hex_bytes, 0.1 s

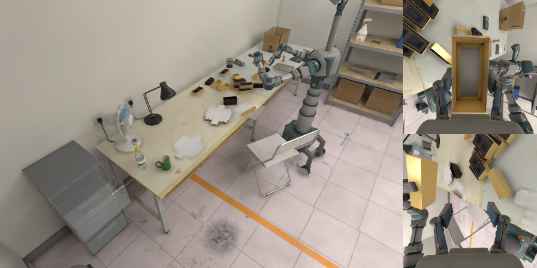R 673 1131 2355, -65 59 -48, 30 78 55, 73. L 545 1071 2248, 31 65 69, 52 -73 45, 65. Base. Camera 2148, -2 66 75, 100 3 0

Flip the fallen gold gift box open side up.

7F482A89176B7D074A3DF7E67807A78B17EB8AF556800800800
